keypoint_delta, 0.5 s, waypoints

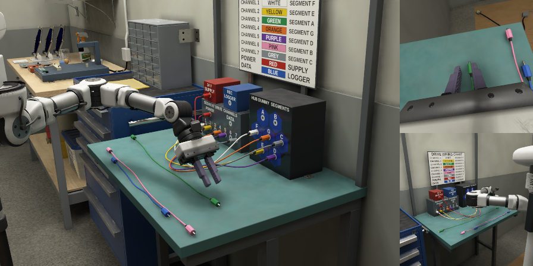R 15 498 1090, 40 71 -58, -83 1 -56, 23. Base. Camera 563, -1 32 95, 100 4 0

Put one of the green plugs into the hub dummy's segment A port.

R499515501492499491489499495 B500500500
